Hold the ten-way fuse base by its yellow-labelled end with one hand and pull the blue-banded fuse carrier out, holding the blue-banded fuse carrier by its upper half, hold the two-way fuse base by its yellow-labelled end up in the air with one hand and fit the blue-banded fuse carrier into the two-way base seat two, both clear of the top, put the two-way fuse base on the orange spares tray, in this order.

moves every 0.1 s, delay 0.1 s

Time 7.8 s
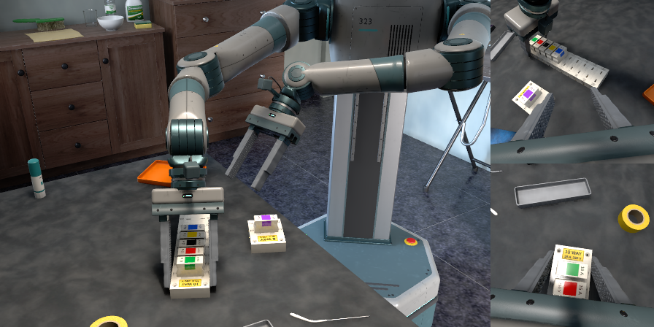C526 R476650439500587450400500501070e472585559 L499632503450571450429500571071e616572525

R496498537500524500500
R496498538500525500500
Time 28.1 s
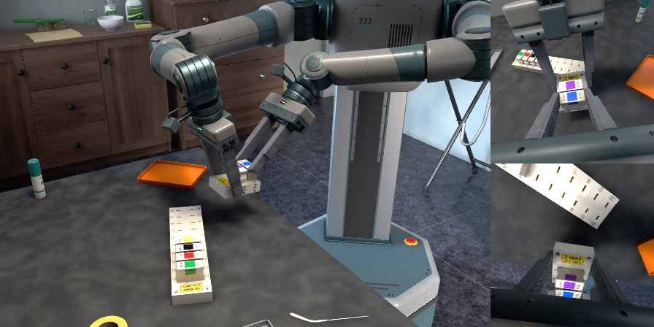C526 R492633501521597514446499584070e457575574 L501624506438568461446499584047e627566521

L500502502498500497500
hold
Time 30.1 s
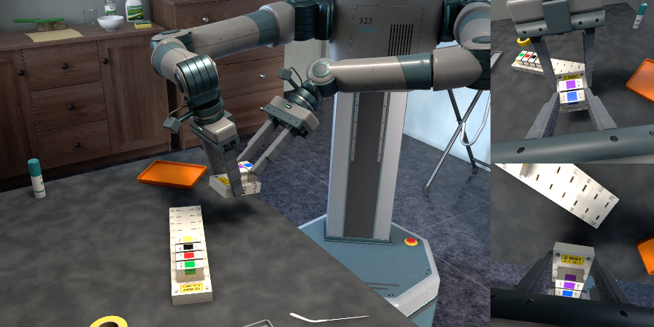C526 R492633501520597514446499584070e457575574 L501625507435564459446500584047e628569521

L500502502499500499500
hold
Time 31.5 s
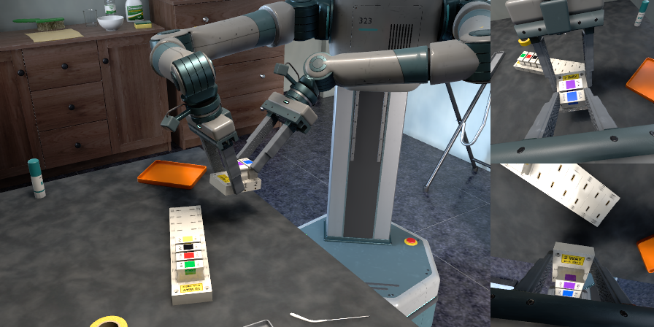C526 R493631501523596515446500584070e457575574 L502623507437566459446501584047e627566521

hold
L501499501500500500500
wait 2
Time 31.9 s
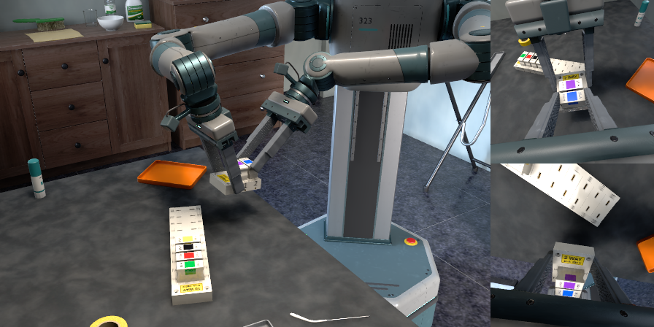C526 R493631501523596515446500584070e457575574 L501623507437566459446501584047e627566521

hold
hold
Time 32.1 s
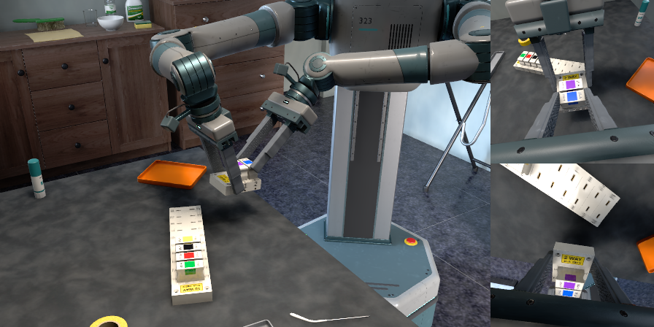C526 R493632501523596515446500584070e457575574 L501623507437566459446501584047e627566521

hold
L502497501500500500525
hold
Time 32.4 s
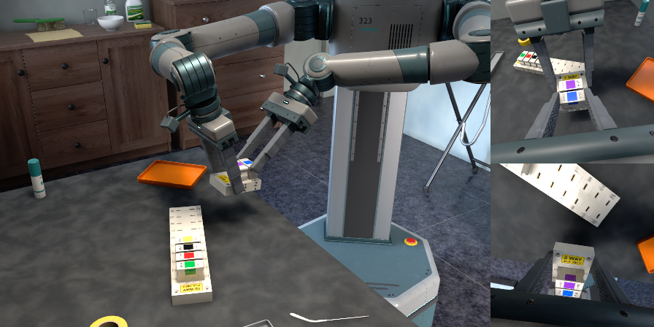C526 R493632501523596515446500584070e457575574 L501623507437566459446501584047e627566521

hold
hold
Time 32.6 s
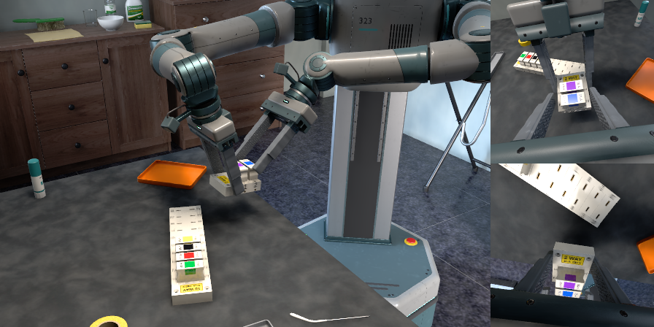C526 R493633501522597514446500584070e457575574 L502622507437566459446501584072e627566521

L505493503
L510482507
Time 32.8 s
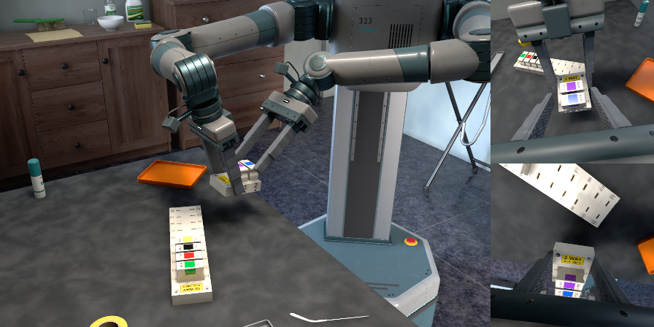C526 R493632501522597514446500584070e456575574 L502623507437566459446501584072e627566521

L519470513
L528463519
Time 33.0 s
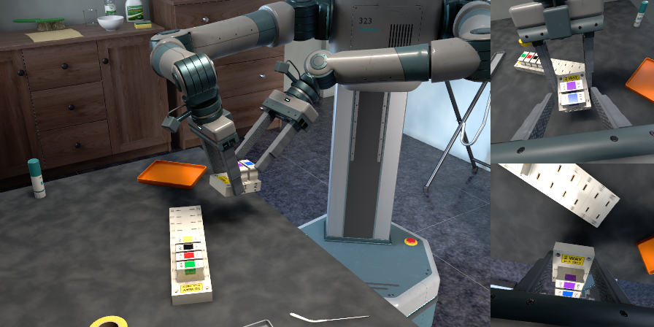C526 R492632501522597514446500584070e457575574 L503620508437566459446501584072e629563520

R496498508501497500500 L535463523
R485500520501492500500 L538467524
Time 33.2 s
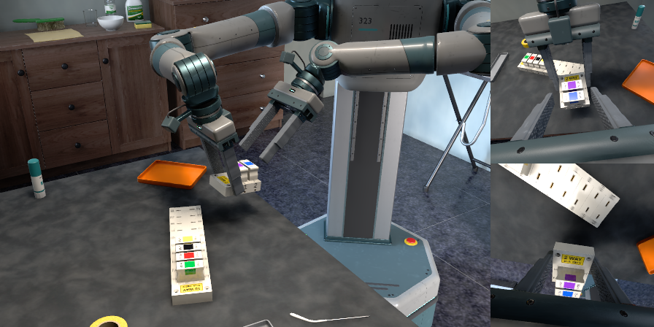C526 R493632501522597514446500584070e456575574 L507614511437566459446501584072e633559519

R472502534502485500500 L536474523
R460504547503480499500 L531480521
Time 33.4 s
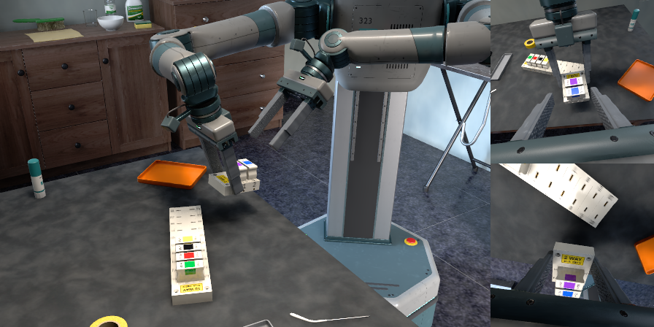C526 R490633504521597516442499582070e454575577 L513609514437565459446501584072e638555519

R452504557504476498500 L523485516500500500500
R448505562504474497500
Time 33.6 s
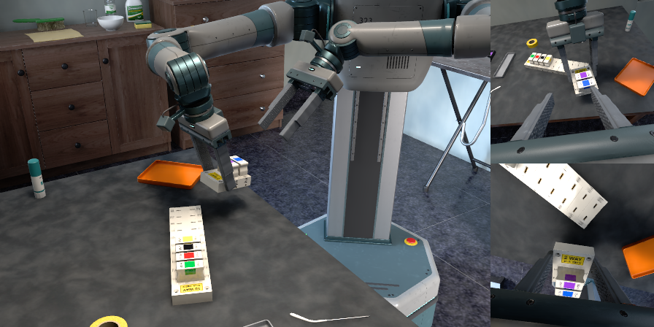C526 R483634511519596519433498575070e450575583 L518606518437565459446501584072e641553518

R446505565505473497500
R446505566505472497500 L504498502
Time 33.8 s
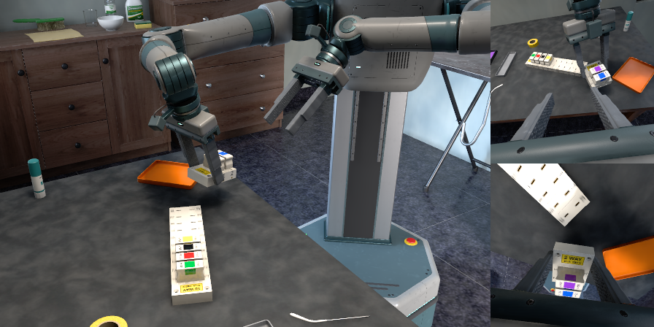C526 R475635521518596524423498564070e446575591 L520605519437565459446501584072e642553518

R447506563505473496500
R451507559505475496500
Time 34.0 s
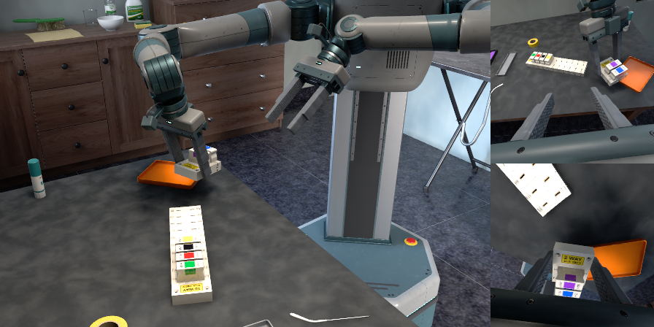C526 R466636531515595528414498551070e443575599 L520605519437566459446501584072e642552518

R461512548505480496500
R473517534504486497500
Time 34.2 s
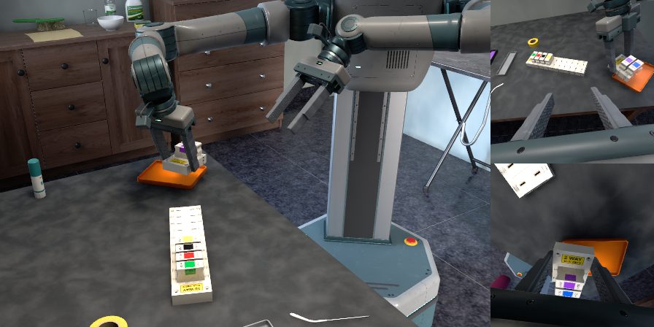C526 R458638540513594533408499539070e441575605 L520604519437566459446501584072e643552518

R484517520
R493512510502496500500
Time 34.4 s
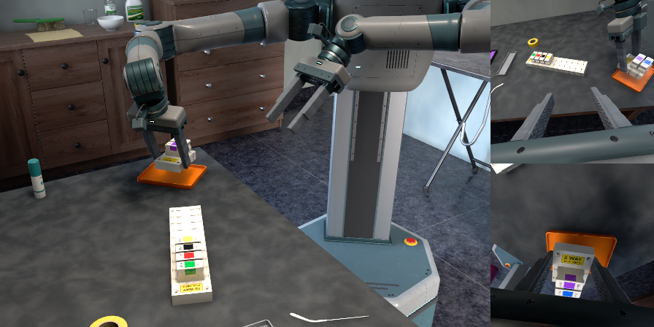C526 R454641545512593535405500532070e440576607 L520604519437566459446501584072e643552518

hold
hold
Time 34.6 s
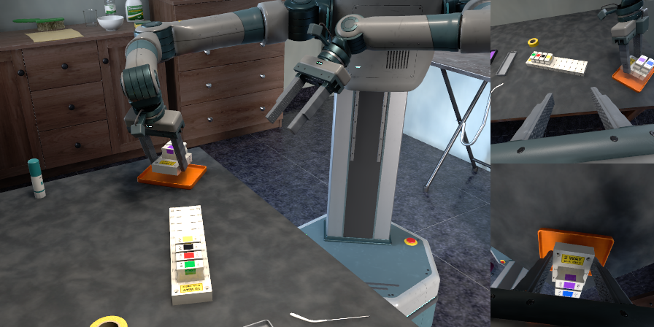C526 R452643547512592536405500530070e440576608 L520605519437566459446501584072e643552518

R501498502500500500500
hold
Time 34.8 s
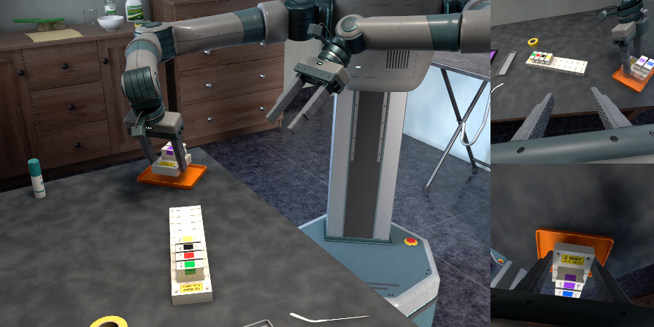C526 R452643547511592537405500530070e440576608 L520605519437566459446501584072e643552518

hold
R501504501
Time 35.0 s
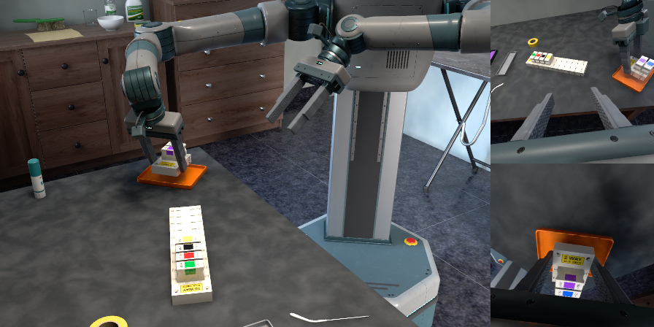C526 R452644547511592536405500530070e440576608 L520605519437566459446501584072e642552518

R501511501500499500500
R501515501
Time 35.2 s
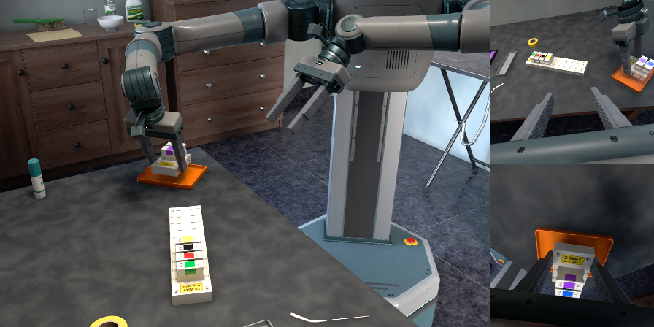C526 R452644547511592536405500530070e440577608 L520605519437566459446501584072e642552518

R501514500 L501499501
R501509500500499500500
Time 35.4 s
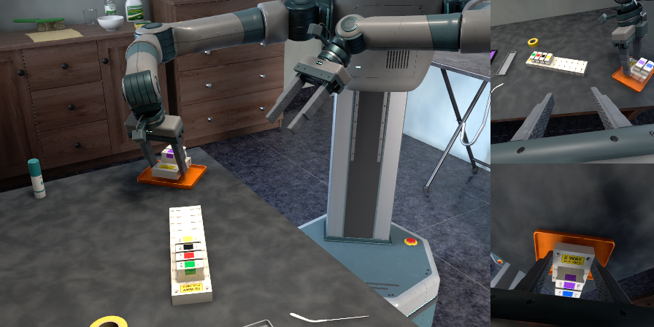C526 R452647547511592536404500529070e440578608 L520605519437566459446501584072e642552518

hold
hold
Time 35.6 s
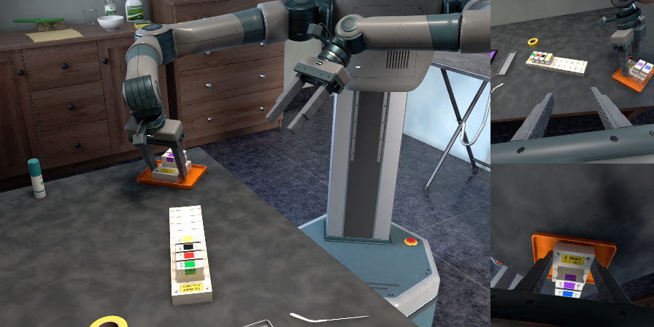C526 R452649547511592536404500529070e440578608 L520605519437566459446501584072e642552518

hold
hold
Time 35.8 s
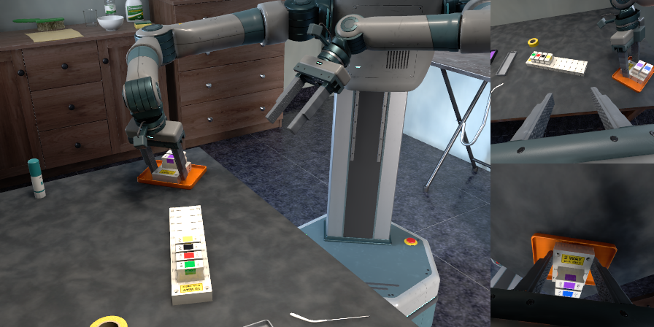C526 R452649547511592537404500529070e440578607 L520605519437566459446501584072e642552518

hold
R501499501500500500516
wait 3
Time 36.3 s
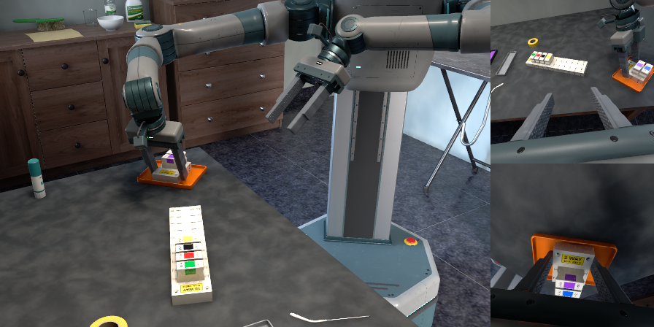C526 R452649547511592537404500529070e440578607 L520605519437566459446501584072e642553518

hold
hold
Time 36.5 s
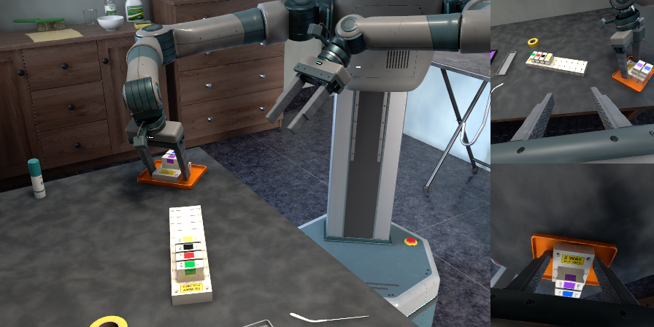C526 R452649547511592537404500529086e440578607 L520605519437566459446501584072e642553518

R501493501
R501484501
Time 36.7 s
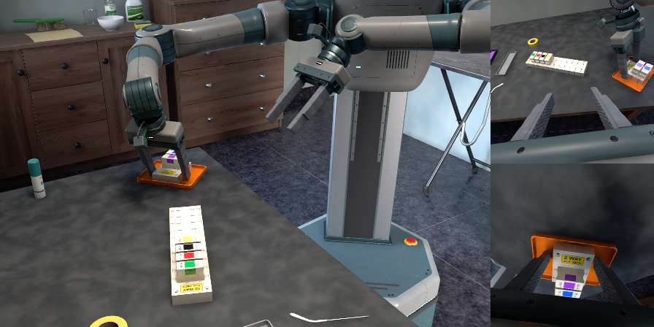C526 R452649547511592537404500529086e440578607 L520605519437566459446501584072e642553518

R501471501
R501459501
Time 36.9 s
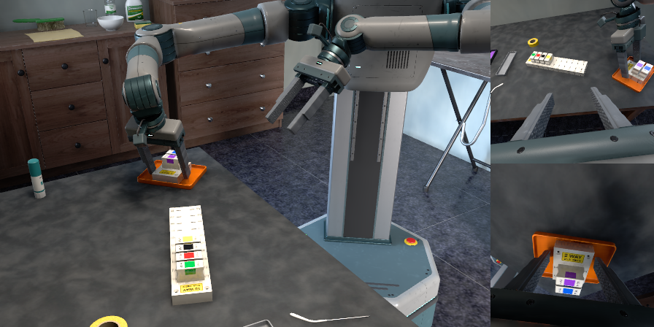C526 R452646547511592537404500529086e440577608 L520605519437566459446501584072e642553518

R502451501e499483499
R502449501e499477499
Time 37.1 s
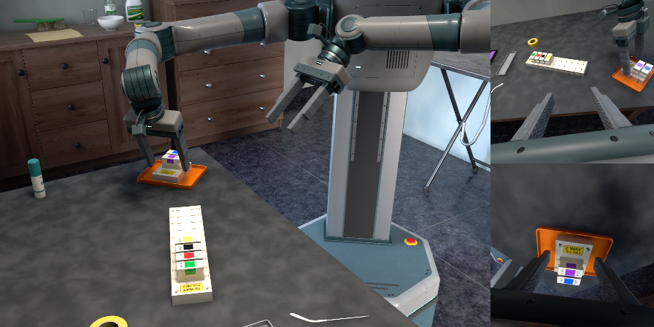C526 R452639547511592536404500529086e440575608 L520605519437566459446501584072e642553518

R501452501500500500500e500477496
R501458501e500477496
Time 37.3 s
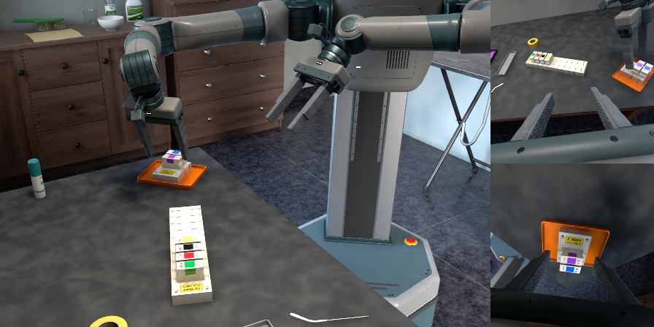C526 R452631547511593536404500529086e439571608 L520605519437566459446501584072e642553518

R501468501e501482496 Le499501500
hold
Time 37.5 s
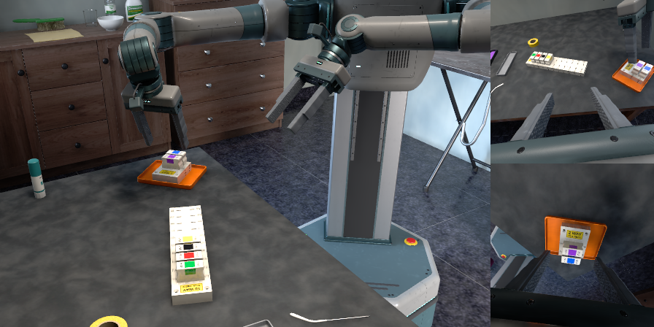C526 R452625547511593536404500529086e439568608 L520604519437566459446501584072e642552518

hold
hold
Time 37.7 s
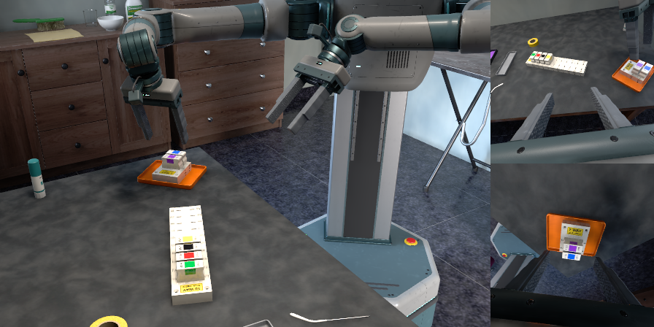C526 R452624547511593536404500529086e439566608 L520605519437566459446501584072e642553518

hold
hold
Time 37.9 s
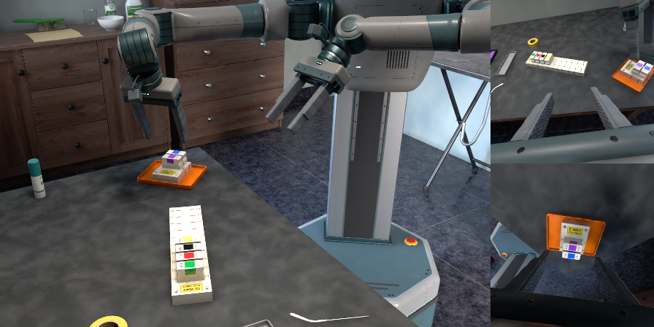C526 R452623547511592536404500529086e439566608 L520605519437566459446501584072e642552518

hold
hold
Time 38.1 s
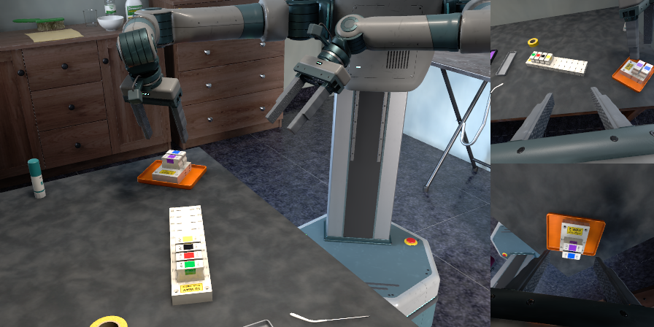C526 R452623547511592537404500529086e439566608 L520605519437566459446501584072e642552518

hold
hold
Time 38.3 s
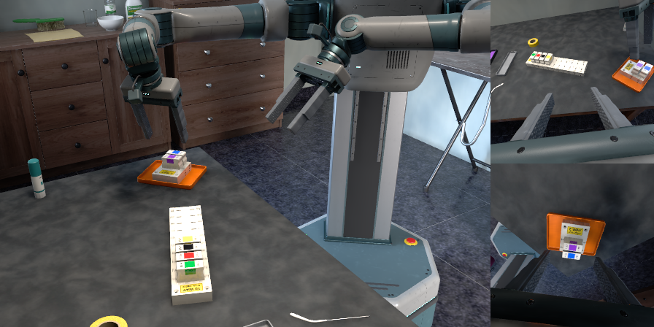C526 R452623547511592537404500529086e439566608 L520605519437566459446501584072e642552518

hold
hold
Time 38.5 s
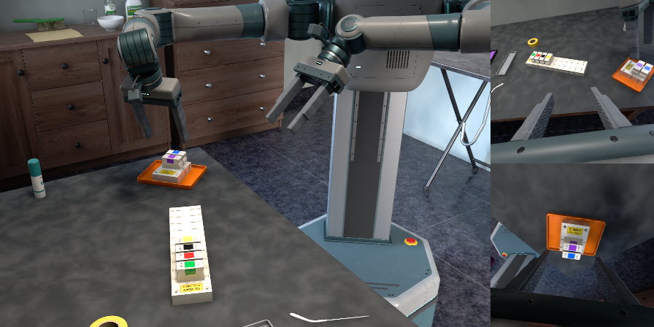C526 R452623547511592537404500529086e439566608 L520605519437566459446501584072e642552518

done
